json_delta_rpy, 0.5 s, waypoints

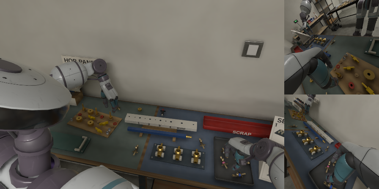R 689 -323 98, 3 12 -99, 70 70 11, 28, tips 21 24 153, 22 91 155, 9 54 93. L 683 382 97, 1 8 -100, 18 98 8, 24, tips 25 -27 154, 24 -90 155, 8 -52 92. Base. Camera -62 -386 954, 66 47 -59, 56 -83 -3

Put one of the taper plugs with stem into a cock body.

{"right": {"position": {"x": -0.2, "y": -0.3, "z": 0.4}, "grip": 0.23, "thumb": {"thumb_x": 0.1, "thumb_y": 0.8, "thumb_z": -0.5}, "index": {"index_x": -0.2, "index_y": -0.7, "index_z": -0.1}, "middle": {"middle_x": 0.0, "middle_y": 0.2, "middle_z": 0.1}}, "left": {"position": {"x": 0.0, "y": -0.2, "z": 0.2}, "grip": 0.03, "thumb": {"thumb_x": 3.8, "thumb_y": -10.7, "thumb_z": 0.3}, "index": {"index_x": 5.6, "index_y": 12.0, "index_z": -0.1}, "middle": {"middle_x": 0.0, "middle_y": 7.0, "middle_z": -0.9}}}
